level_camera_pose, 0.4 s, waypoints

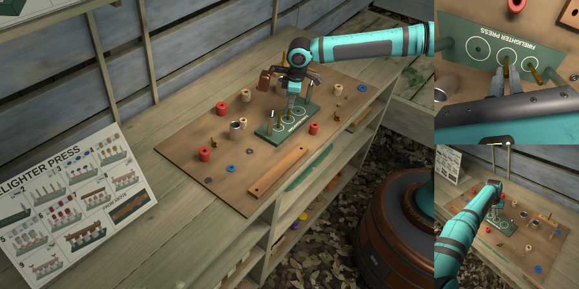R 282 852 1083, 0 100 0, -22 0 -98, 11. Camera 960, 0 70 71, 100 0 0
R571713521500600500478500402011

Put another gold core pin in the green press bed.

R571714521500600500478500402000
